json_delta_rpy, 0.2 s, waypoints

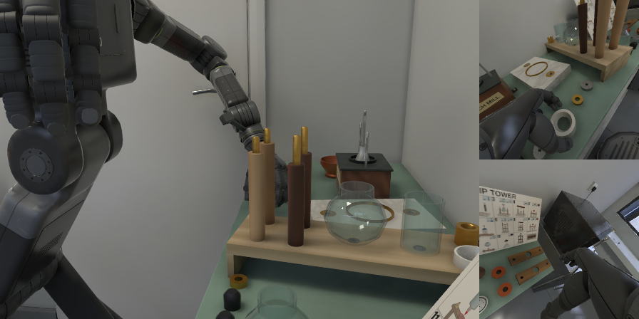R 287 -500 349, 0 0 -100, 50 -87 0, 96, tips 15 -12 123, 21 106 124, 4 106 125, -13 107 122, -28 104 102. L 345 152 31, -16 -34 -93, -91 42 0, 64, tips 15 -7 125, 23 -86 126, 6 -86 125, -10 -40 66, -21 -39 60. Base. Camera 440 -759 377, -15 95 -26, 99 15 -3

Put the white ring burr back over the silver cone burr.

{"right": {"position": {"x": 0.5, "y": 0.2, "z": 0.0}, "rotation": {"roll": -0.2, "pitch": -0.2, "yaw": 0.0}}, "left": {"position": {"x": -0.5, "y": -0.6, "z": -4.6}, "rotation": {"roll": -0.4, "pitch": 0.1, "yaw": -0.4}, "grip": 0.53, "thumb": {"thumb_x": 0.0, "thumb_y": -6.0, "thumb_z": 0.0}, "index": {"index_x": 0.0, "index_y": 8.5, "index_z": 0.0}, "middle": {"middle_x": 0.0, "middle_y": 9.2, "middle_z": 0.0}, "ring": {"ring_x": -0.1, "ring_y": -0.2, "ring_z": -0.8}, "little": {"little_x": 0.5, "little_y": -0.1, "little_z": -0.8}}, "base": {"forward": -0.3, "left": 0.1, "turn_left": 0.0}}
